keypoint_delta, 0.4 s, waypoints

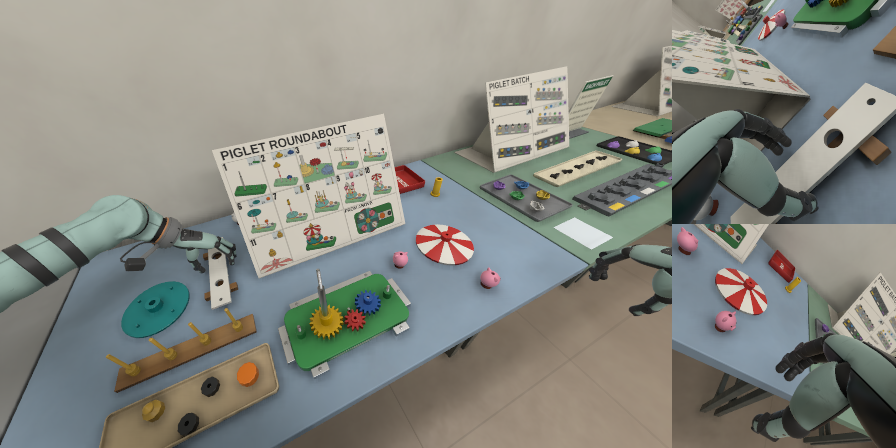R 421 347 208, 0 100 0, -8 0 100, 48, tips 13 9 104, 20 69 105, 6 70 105. L -310 440 365, 0 100 0, -91 0 -41, 53, tips 12 -6 104, 20 -72 106, 6 -72 105. Base. Head 11 26. Camera 470, -3 67 75, 100 5 0

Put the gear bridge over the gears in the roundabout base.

R500500500500500504501500495t500500500i500500500m500500500 L500511500504499502496499498t500500500i500500500m500500500 B500500500
